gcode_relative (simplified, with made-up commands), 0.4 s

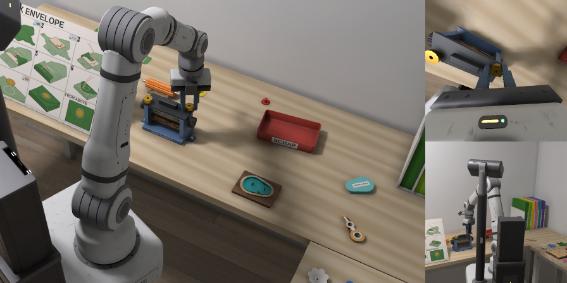R 478 179 115, 0 1 -100, 81 -59 0, 25. Base. Camera -348 -748 1205, 50 50 -70, 74 -67 6

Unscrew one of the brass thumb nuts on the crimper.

G91 G1 X0.2 Y0.1 Z-0.3 A0.0 B0.0 C9.2 S12.7
